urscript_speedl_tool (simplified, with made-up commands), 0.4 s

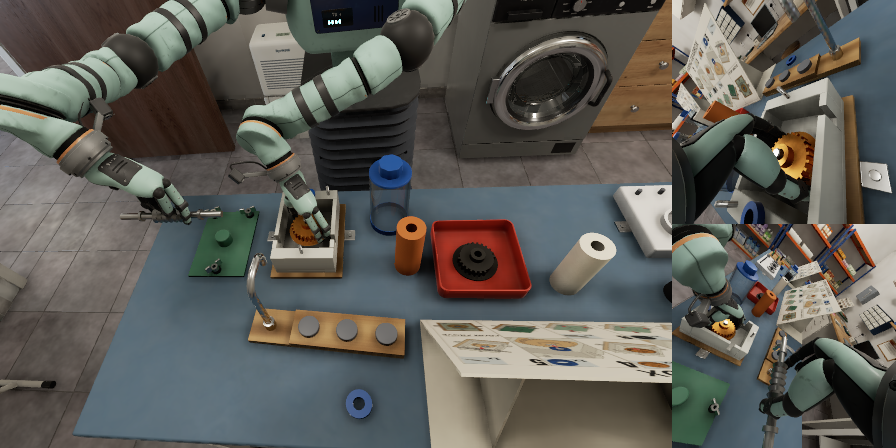R -290 389 329, 0 100 0, 93 0 -37, 31, tips 13 10 105, 12 69 105, 5 38 53. L -114 563 421, 0 100 0, -67 0 74, 71, tips 13 3 105, 17 -81 105, 3 -80 105. Base. Camera 601, -8 80 60, 99 10 0

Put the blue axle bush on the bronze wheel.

right: speedl(in_tool([0.000, 0.000, 0.000, 0.00, 0.00, 0.00]), a=5)
right: rq_move(204)
right: set_thumb([0.000, 0.000, 0.000])
right: set_index([0.000, 0.000, 0.000])
right: set_middle([0.000, 0.000, 0.000])
left: speedl(in_tool([-0.001, 0.001, -0.041, 0.00, 0.00, 0.01]), a=5)
left: rq_move(84)
left: set_thumb([0.000, -0.041, 0.003])
left: set_index([0.000, 0.026, 0.003])
left: set_middle([0.000, 0.016, 0.001])
set_base([0.000, 0.000, 0.000])
